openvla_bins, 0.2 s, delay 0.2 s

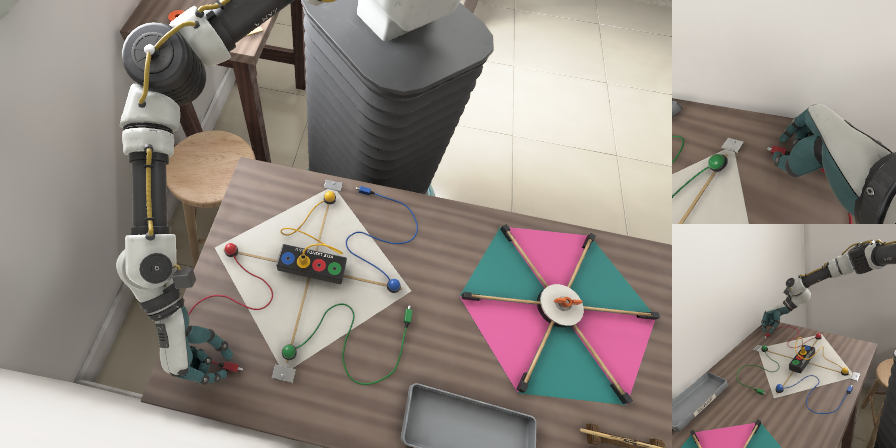R -201 248 714, 63 48 62, -21 86 -46, 7, tips 15 31 124, 16 63 125, 6 43 74, -10 40 65, -21 39 59. Base. Camera 785, 4 -46 -89

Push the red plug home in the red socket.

128 129 131 128 128 128 12 128 132 128 129 124 128 128 128 128 128 128 128 128 128 128 128 128 128
